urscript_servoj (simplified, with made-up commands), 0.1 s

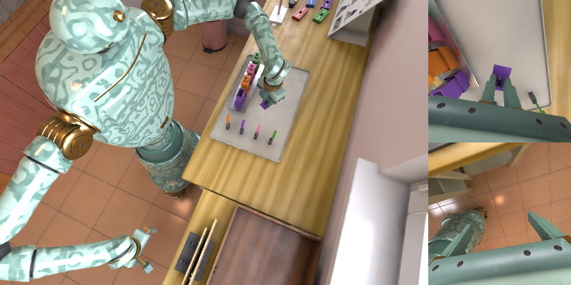R joints 8 94 -37 119 91 -64 51, 309 -451 794, 0 0 -100, 0 -100 0, 110. L joints 85 51 -85 100 111 -102 -38, 502 265 877, 1 0 -100, 88 -48 1, 16. Torso joints 290. Base. Camera 575 -253 1696, -22 30 -93, 89 44 -7
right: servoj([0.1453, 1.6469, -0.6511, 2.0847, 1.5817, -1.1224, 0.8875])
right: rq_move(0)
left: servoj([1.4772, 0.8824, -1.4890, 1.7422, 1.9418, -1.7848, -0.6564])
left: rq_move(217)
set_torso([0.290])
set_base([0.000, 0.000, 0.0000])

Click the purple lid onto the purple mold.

left: servoj([1.5165, 0.9553, -1.5218, 1.9048, 1.9699, -1.8017, -0.3992])
left: rq_move(231)
set_base([0.000, 0.000, 0.0003])
